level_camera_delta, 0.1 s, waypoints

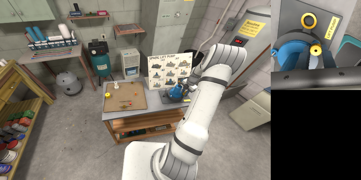R 426 647 555, -2 100 1, 47 2 -88, 25. Base. Camera 730, 0 74 67, 100 0 0

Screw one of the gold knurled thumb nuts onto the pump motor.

R500501500498604502496 B501500500
